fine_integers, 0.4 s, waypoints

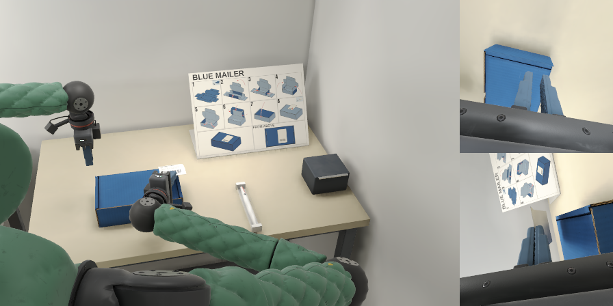R 792 -161 995, 97 -19 -16, -17 -4 -98, 0. L 826 86 1022, 0 0 -100, 97 24 0, 13. Base. Camera -293 -334 1880, 81 0 -59, 2 -100 2
79241,-16064,99466,-12868,14478,-13048,11,82557,8616,102228,-19306,-24715,8,1340,0,0,0

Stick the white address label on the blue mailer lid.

77893,-8288,98466,-12905,14353,-12999,0,82557,8616,102228,-19298,-24722,23,1340,2,4,3
